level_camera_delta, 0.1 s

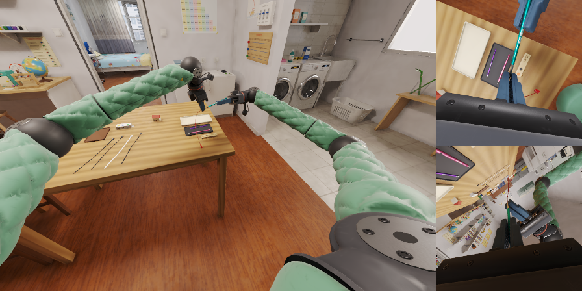R 5 296 753, -94 8 -34, 29 -35 -89, 5. L -81 308 714, 13 93 34, 46 25 -86, 3. Camera 487, 0 61 79, 100 0 0

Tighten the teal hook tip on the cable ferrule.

R500500500500499500499 L500500500500500500497
